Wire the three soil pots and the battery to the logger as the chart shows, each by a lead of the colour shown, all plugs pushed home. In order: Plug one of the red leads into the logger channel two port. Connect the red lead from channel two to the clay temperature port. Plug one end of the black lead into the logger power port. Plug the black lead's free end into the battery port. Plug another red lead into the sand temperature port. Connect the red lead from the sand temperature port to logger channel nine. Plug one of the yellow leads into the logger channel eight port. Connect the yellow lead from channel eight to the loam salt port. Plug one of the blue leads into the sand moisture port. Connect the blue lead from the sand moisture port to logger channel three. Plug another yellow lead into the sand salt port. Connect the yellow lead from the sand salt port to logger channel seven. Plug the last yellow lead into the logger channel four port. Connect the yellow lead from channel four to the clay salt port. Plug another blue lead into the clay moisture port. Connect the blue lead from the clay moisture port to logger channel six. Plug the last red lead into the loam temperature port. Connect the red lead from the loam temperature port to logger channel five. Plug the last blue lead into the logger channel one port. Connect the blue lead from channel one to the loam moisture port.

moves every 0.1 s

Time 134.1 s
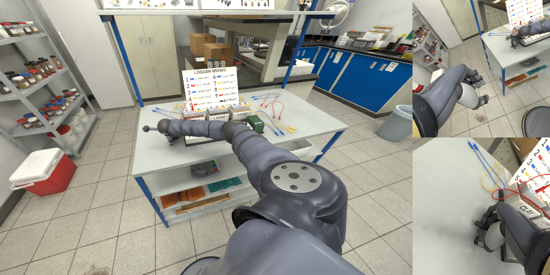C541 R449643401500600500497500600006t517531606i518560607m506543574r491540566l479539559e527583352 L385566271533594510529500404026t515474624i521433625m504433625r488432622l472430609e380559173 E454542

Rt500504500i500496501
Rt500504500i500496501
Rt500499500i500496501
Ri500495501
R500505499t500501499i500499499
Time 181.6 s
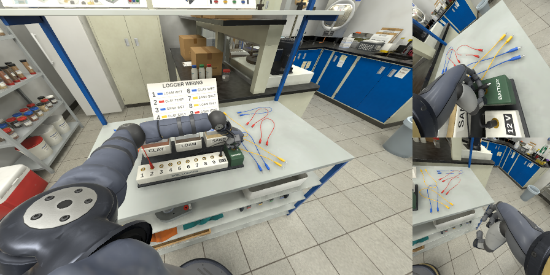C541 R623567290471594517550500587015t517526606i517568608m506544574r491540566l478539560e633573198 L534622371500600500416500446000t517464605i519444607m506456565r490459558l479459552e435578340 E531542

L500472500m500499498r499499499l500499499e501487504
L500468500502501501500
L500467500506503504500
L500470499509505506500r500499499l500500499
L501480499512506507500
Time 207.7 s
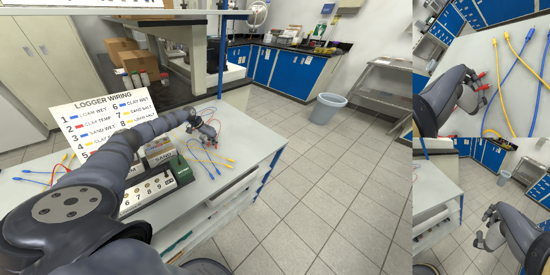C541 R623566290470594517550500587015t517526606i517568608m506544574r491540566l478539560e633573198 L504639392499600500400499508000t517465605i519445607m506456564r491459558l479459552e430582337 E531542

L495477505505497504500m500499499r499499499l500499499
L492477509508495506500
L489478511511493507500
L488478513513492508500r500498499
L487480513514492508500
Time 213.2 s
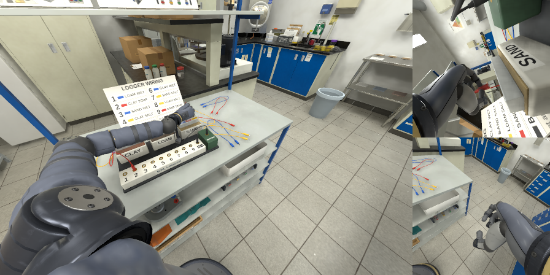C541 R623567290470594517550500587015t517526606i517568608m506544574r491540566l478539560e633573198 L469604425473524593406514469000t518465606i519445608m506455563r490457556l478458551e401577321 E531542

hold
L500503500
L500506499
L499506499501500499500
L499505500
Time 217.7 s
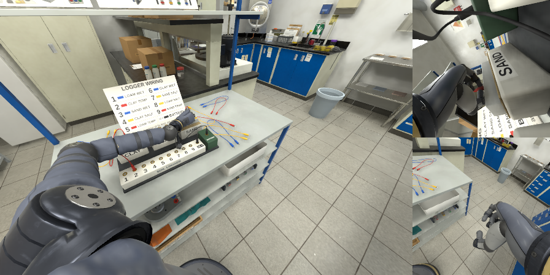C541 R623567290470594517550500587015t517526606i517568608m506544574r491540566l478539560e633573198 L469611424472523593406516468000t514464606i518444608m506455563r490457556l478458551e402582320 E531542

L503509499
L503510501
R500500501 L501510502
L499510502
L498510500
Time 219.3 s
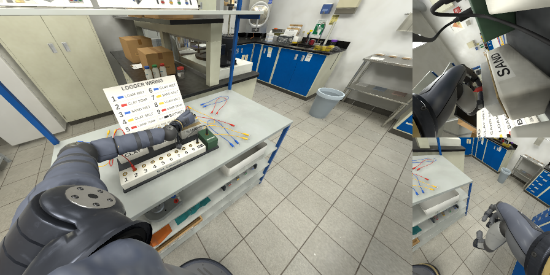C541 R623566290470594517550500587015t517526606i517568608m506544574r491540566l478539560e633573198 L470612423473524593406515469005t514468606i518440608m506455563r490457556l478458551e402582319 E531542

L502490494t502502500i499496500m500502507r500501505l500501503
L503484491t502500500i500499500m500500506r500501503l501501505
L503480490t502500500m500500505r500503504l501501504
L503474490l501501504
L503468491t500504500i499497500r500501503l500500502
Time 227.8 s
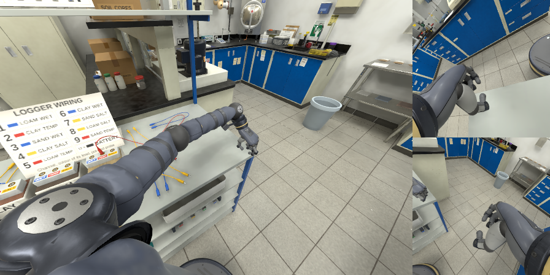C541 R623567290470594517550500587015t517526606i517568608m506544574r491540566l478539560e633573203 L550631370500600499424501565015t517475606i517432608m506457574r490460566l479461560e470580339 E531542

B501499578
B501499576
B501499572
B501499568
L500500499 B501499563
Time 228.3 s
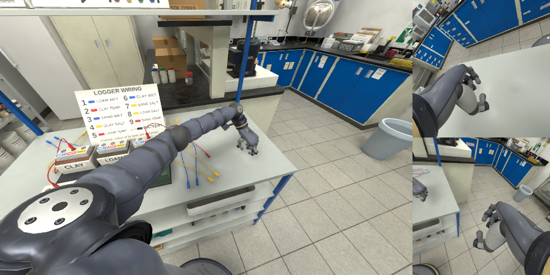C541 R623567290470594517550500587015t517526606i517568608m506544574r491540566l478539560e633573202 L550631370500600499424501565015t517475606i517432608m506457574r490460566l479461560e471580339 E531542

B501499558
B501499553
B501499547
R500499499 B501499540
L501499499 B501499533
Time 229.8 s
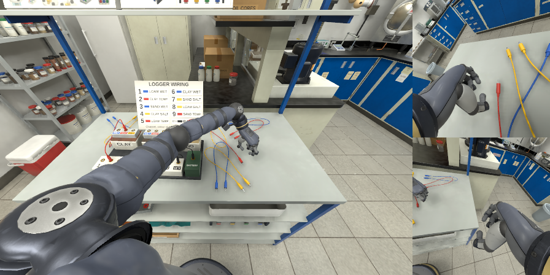C541 R623567290471594517550500587015t517526606i517568608m506544574r491540566l478539560e633573198 L550631370500600499424500565015t517475606i517432608m506457574r490460566l479461560e474581340 E531542

L499500499500496500500 B500500500
L498501499500491500500
L496502499500487500500
L496502499500485500500
L496503498500484500500
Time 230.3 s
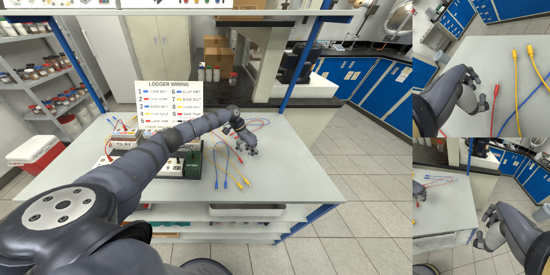C541 R623567290470594517550500587015t517526606i517568608m506544574r491540566l478539560e633573198 L549632369499600499414500550015t517475606i517432608m506457574r490460566l479461560e466584340 E531542

L497503498500484499500
L496504498500484500500
L496503499500483500500
L496503499500484500500
L496502498500484500500
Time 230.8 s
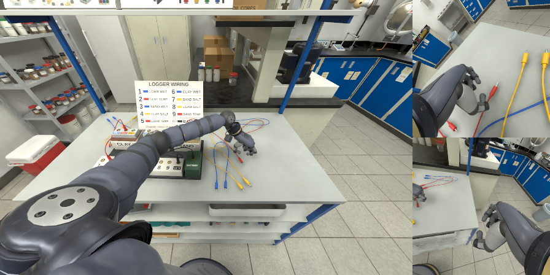C541 R623567290470594517550500587015t517526606i517568608m506544574r491540566l478539560e633573198 L547634368500600499402500518015t517475606i517432608m506457574r490460566l479461560e455587339 E531542

L496503498500484500500e483499500
L496503499501484500500
L497502499501484500500
L497503498500483500500
L496503498500483500500
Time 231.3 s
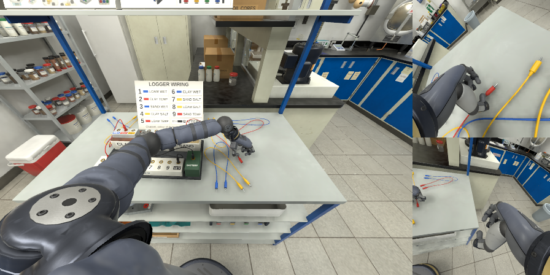C541 R623567290470594517550500587015t517526606i517568608m506544574r491540566l478539560e633573198 L545636367500600500401500486015t517475606i517432608m506457574r490460566l479461560e447587339 E531542

L496503498500484500500
L496502499500487500500
L497503499500490500500
L499508499500494500500
L500513500
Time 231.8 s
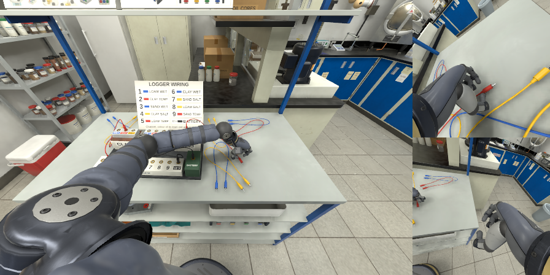C541 R623567290470594517550500587015t517526606i517568608m506544574r491540566l478539560e633573198 L544638367500600500406500467015t517475606i517432608m506457574r490460566l479461560e444589338 E531542

L500512500
L500510500
L500507500
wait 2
L500500500
hold
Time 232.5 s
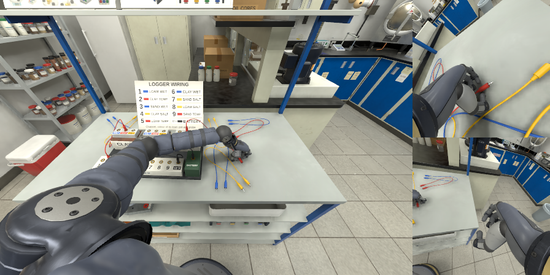C541 R623567290470594517550500587015t517526606i517568608m506544574r491540566l478539560e633573198 L544642367500600500406500467015t517475606i517432608m506457574r490460566l479461560e445591337 E531542

hold
L500501499500498500500t501495500i501505500
L500502498500496500500
Li500505500
Lt500498500i500505500
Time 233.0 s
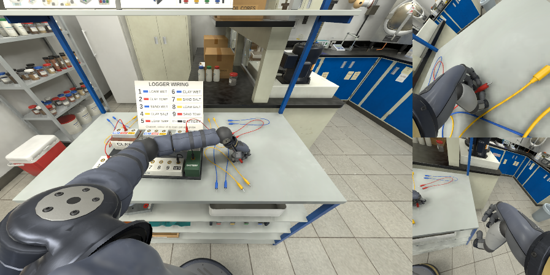C541 R623567290470594517550500587015t517526606i517568608m506544574r491540566l478539560e633573198 L544643366500600500407500464008t518470606i518437608m506457574r490460566l479461560e444591336 E531542

Li500505500
Lt500498500i501505500
Lt500497500i501505500
Lt500496500i501505500
Li500501500
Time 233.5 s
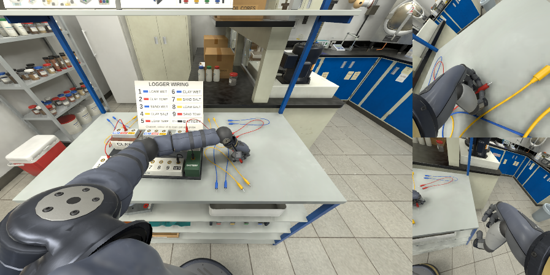C541 R623567290470594517550500587015t517526606i517568608m506544574r491540566l478539560e633573198 L544643366500600500407500464002t517467607i519444609m507457574r490460566l479461560e444591336 E531542

Lt500498498i500503498r500499499l500500499
Lt501494496i501506495m500500497r500500497l501500497
Lt501492495i502509494
Lm500500497r500500497
Lt501492497i502509496m500500497r500500497l501500498
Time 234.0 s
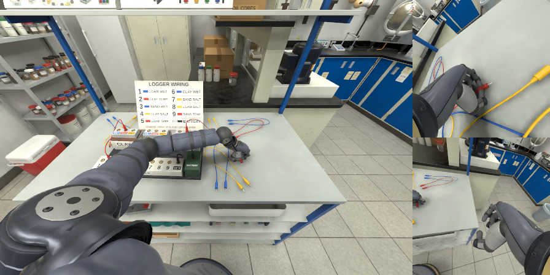C541 R623567290470594517550500587015t517526606i517568608m506544574r491540566l478539560e633573198 L544643366500600500407500464000t518465605i520444607m507457570r490460563l479461557e444591336 E531542

Li501509496m500500497r500500497l501500498
Lm500500497r500500497l500500498
Li500509495m500500497r500500497l500500498
hold
Lt502491496i501510494m500500497r500499498l500499498
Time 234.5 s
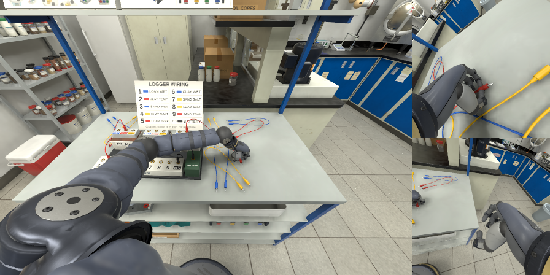C541 R623567290470594517550500587015t517526606i517568608m506544574r491540566l478539560e633573198 L544643366500600500407500464000t517465606i520445608m507457566r490460559l479461554e444591336 E531542

L500497499t503485492i502515490m500499498
L499493499t502483490i502517488m500499498r500499498
L499487500t503482490i503518488r500499499l500499499
L500483501m500499499r499499499
L499478501501501500500r499499499l500499499
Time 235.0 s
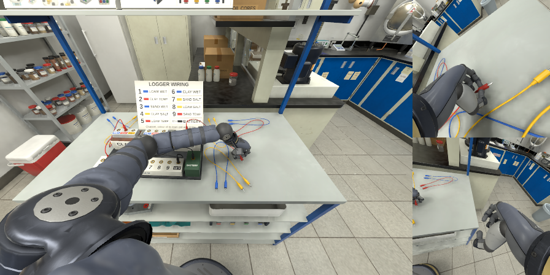C541 R623567290470594517550500587015t517526606i517568608m506544574r491540566l478539560e633573198 L544637367500600500407500464000t518465605i519445608m507455563r490459557l478459552e444590337 E531542

L497473502501503500500r499499499
L496466503500504500500
L494463504500505501500
L494466504501505500500e496482506
L495474503501504500500e496485505
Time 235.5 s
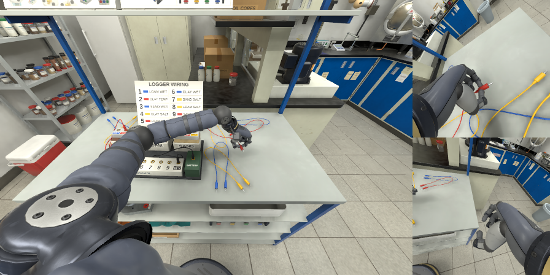C541 R623567290470594517550500587015t517526606i517568608m506544574r491540566l478539560e633573198 L541619368500600502404501472000t518465605i519445608m507455563r490458556l478458551e442582340 E531542

L497486502
L499496501500501500500
hold
L500500500
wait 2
B493500500
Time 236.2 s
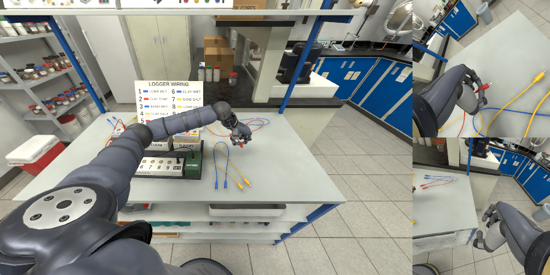C541 R623567290470594517550500587015t517526606i517568608m506544574r491540566l478539560e633573198 L540616369500600502404501473000t518465605i519445608m507455563r490458556l478458551e441579341 E531542

B481500500
B469500499
B458500497
B449500497
B443501497
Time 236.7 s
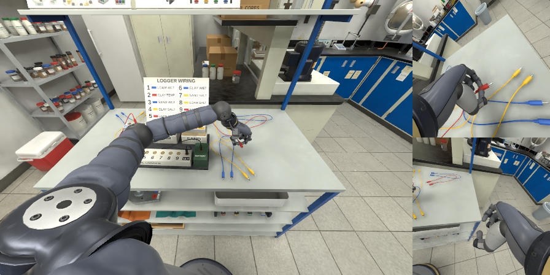C541 R623567290470594517550500587015t517526606i517568608m506544574r491540566l478539560e633573198 L540616369500600502404500473000t518465605i519445608m507455563r490458556l478458551e441579341 E531542

B440501498
B439500501
B442500502
B448500500
B456500500
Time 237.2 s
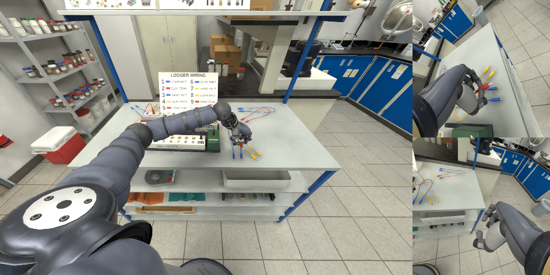C541 R623566290471594518550499587015t517526606i517568608m506544574r491540566l478539560e632573196 L541616369500600502404501473000t518465605i519445608m507455563r490458556l478458551e440580339 E531542

B466500500
B479500500
hold
hold
hold
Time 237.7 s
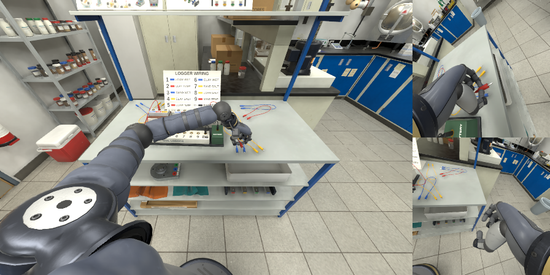C541 R623566290471594518550499586015t517526606i517568608m506544574r491540566l478539560e633573198 L540616369500600502404501473000t518465605i519445608m507455563r490458556l478458551e441580341 E531542

hold
hold
hold
Lt503483492i504518487r500499499
hold
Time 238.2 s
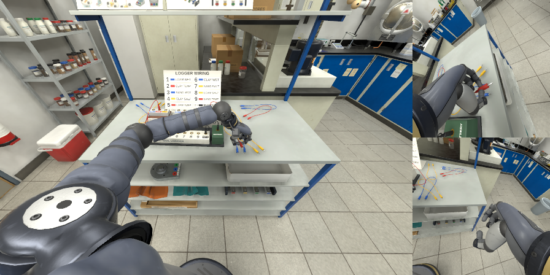C541 R623567290471594517550500587015t517526606i517568608m506544574r491540566l478539560e633573198 L540616369500600502404501473000t518465606i519445608m507455563r490458556l478458551e441580341 E531542

hold
hold
L496487502501504500500
L492474506502508499500
L488465510502511499500
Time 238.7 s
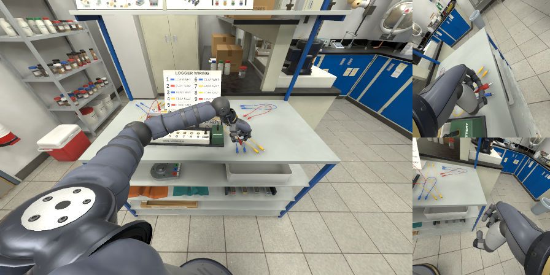C541 R623567290470594517550500587015t517526606i517568608m506544574r491540566l478539560e633573198 L539611370501600504402502479000t518465606i519445608m507455563r490457556l478458551e440577341 E531542

L484462512503514499500
L482468512505516497500
L480478513505516496500
L480486515506516495500
L480491516508515494500
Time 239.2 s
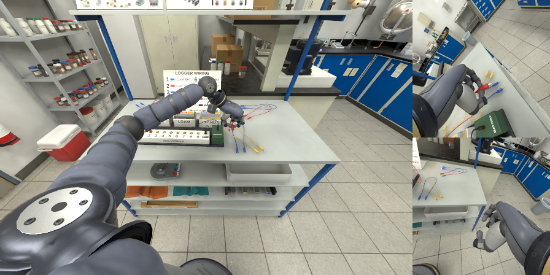C541 R623567290470594517550500587015t517526606i517568608m506544574r491540566l478539560e633573198 L529596378509599512401508509000t518465606i519445608m507455563r490457556l478458551e434572341 E531542

L479494515509514493500
L478496514509513492500
L478497515510512492500
L478499515512510492500
L479500515513509492500
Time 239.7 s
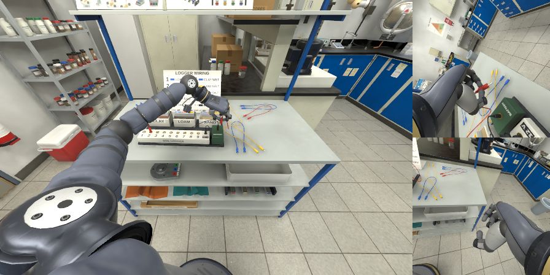C541 R623567290470594517550500587015t517526606i517568608m506544574r491540566l478539560e633573198 L519593386526593525407517532000t518465606i519445608m507455563r490457556l478458551e425575337 E531542

L479501514514508492500e480502491
L479502514515506493500
L479503514516505493500
L479504514516504494500
L479506514516502495500
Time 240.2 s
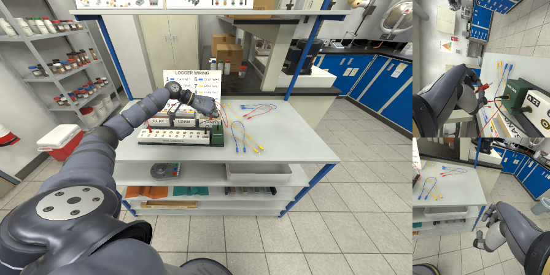C541 R623566290470594517550500587015t517526606i517568608m506544574r491540566l478539560e633573198 L506594395543576548415517550000t518465606i519445608m507455563r490457556l478458551e414577331 E531542

L480507514517501495500
L480510514518500496500
L479517515518499497500
L480523515516499498500
L482527513513499499500
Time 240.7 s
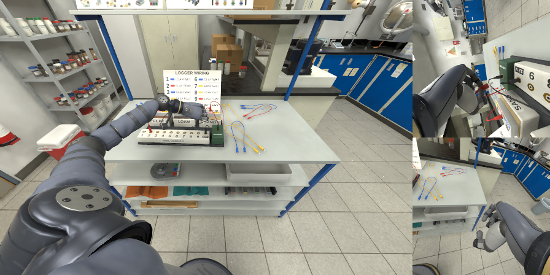C541 R623566290470594517550500587015t517526606i517568608m506544574r491540566l478539560e633573198 L495601404547554569416505554000t518465606i519445608m507455563r490457556l478458551e406581323 E531542

L487527510509499500500
L492520507505499500500e499506495
L495511504503499500500
L498505501
hold
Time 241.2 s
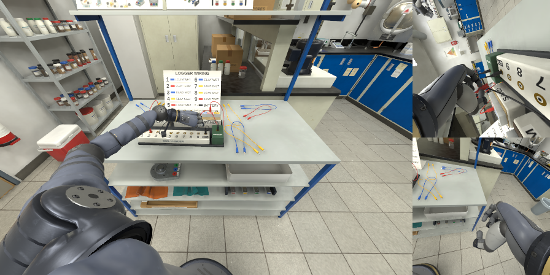C541 R623567290470594517550500587015t517526606i517568608m506544574r491540566l478539560e633573198 L491610407547547575415500553000t518465606i519445608m507455563r490457556l478458551e405585321 E531542

hold
L500505500503500497500
L499511499507500494500
L498516499509500493500i504518486
L498517500509499492500
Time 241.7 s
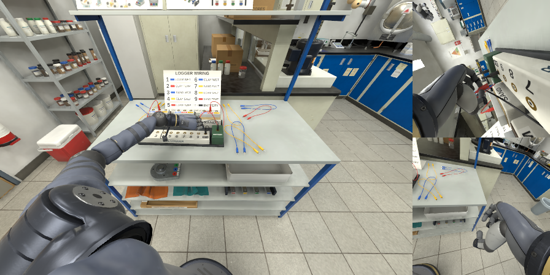C541 R623567290470594517550500587015t517526606i517568608m506544574r491540566l478539560e633573198 L490614407550537579415502553000t518465606i519445608m507455563r490457556l478458551e405592317 E531542

L499515500508499493500
L499511500507500494500
L499507500504500497500t502482490i504518488
hold
hold
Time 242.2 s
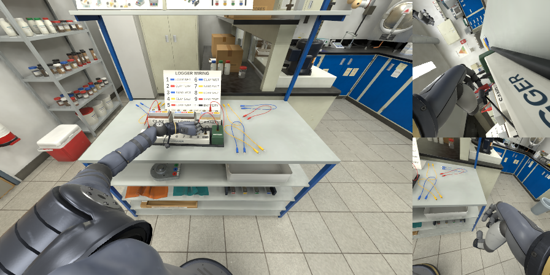C541 R623567290470594517550500587015t517526606i517568608m506544574r491540566l478539560e633573198 L490619408552524582415504552000t517465606i519445608m507455563r490457556l478458551e408601313 E531542

hold
L499502499e502506497
L499506499
L500506499
L500504500e505507497
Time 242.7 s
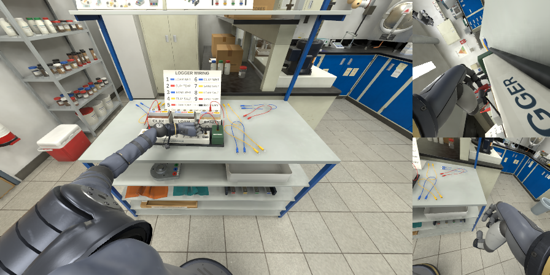C541 R623567290471594517550500587015t517526606i517568608m506544574r491540566l478539560e633573198 L490620407552524582415504552000t517465606i519445608m507455563r490457556l478458551e409603312 E531542

L500504500e505507497
L500505500e502504498
L500506500500500500500e501502499
L499507500
L498508498
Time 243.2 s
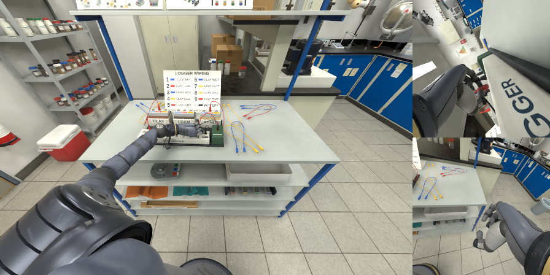C541 R623567290470594517550500587015t517526606i517568608m506544574r491540566l478539560e633573199 L490621408552524582415504552000t516464606i519445609m507455563r490457556l478458551e411605312 E531542

L496508496
L496509497
L497509498
hold
hold
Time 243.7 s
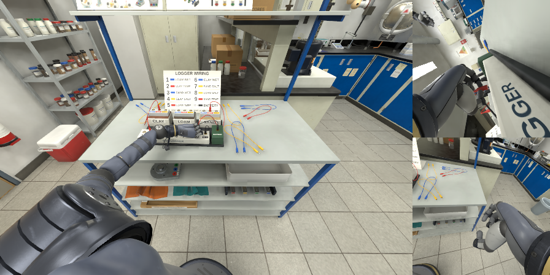C541 R623567290470594518550500587015t517526606i517568608m506544574r491540566l478539560e633573199 L489621406552523582415504552000t514464606i519445609m507455563r490457556l478458551e410605311 E531542

hold
L499509502
L500509504
L502509506
L502510507
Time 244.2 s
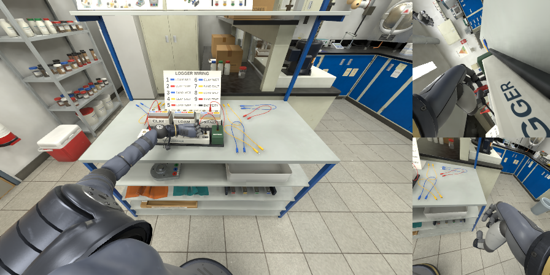C541 R623567290470594518550500587015t517526606i517568608m506544574r491540566l478539560e633573199 L490621408552523582415504552000t514464606i519445609m507455563r490457556l478458551e411605312 E531542

L501509505
hold
L498504501
L498498501
L498492501498500503500
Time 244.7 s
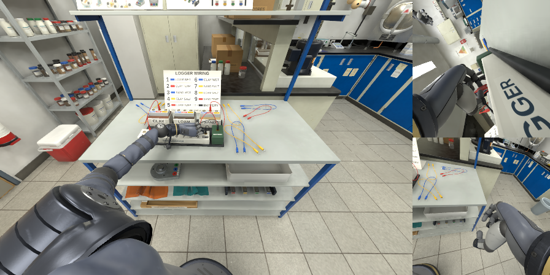C541 R623567290471594518550500587015t517526606i517568608m506544574r491540566l478539560e633573199 L490621408551525582415504552000t515464606i519445609m507455563r490457556l478458551e412605312 E531542

L499486501495500505500
L499482500493500506500
L499483498491501508500
L499486499491501508500e492473513
L499490500493500506500e495479510
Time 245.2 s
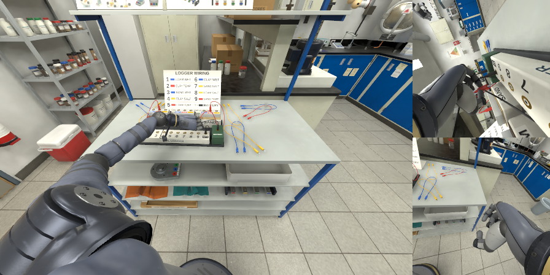C541 R623566290471594517550500587015t517526606i517568608m506544574r491540566l478539560e633573198 L490614408548542577415500552000t515464606i519445609m507455563r490457556l478458551e406592318 E531542

L499494500495500504500
L499496499497500502500
hold
hold
hold
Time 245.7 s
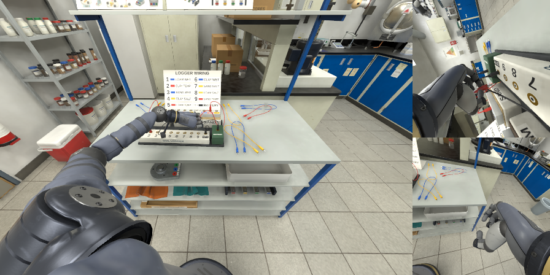C541 R623567290471594517550500587015t517526606i517568608m506544574r491540566l478539560e633573198 L489612408546548575415500552000t515464606i519445609m507455563r490457556l478458551e406588320 E531542

L501504500503500496500
L501508499505500492500
L501511498507499490500
L501511499508499488500
L501510499507499489500
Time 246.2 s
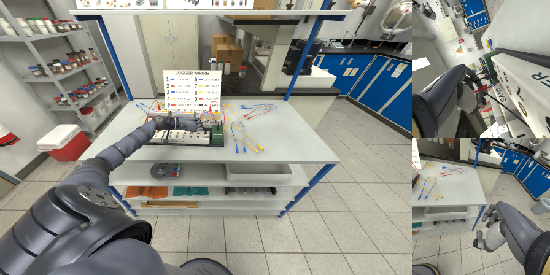C541 R623567290471594517550500587015t517526606i517568608m506544574r491540566l478539560e633573198 L490616407551533579415507552000t515464606i519445609m507455563r490457556l478458551e408598314 E531542

L501508499506499492500
L501504499503500496500
L500501500501500499500
hold
hold
